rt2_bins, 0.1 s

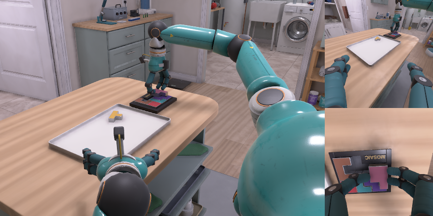R 475 -567 33, 1 -1 -100, -32 -95 0, 33, tips 0 -26 129, 12 24 131, -12 24 131. L 419 -36 97, 36 -87 -34, -93 -38 -2, 126, tips 0 75 145, 12 -74 147, -12 -74 147. Base. Camera 216 456 461, 20 -88 -43, -97 -23 1

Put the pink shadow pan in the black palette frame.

0 127 129 126 128 128 128 219 128 128 128 128 128 128 128 128 128 128 128 128 128 128 128 0 128 128 128 128 128 128 128 128 128 128 128 128
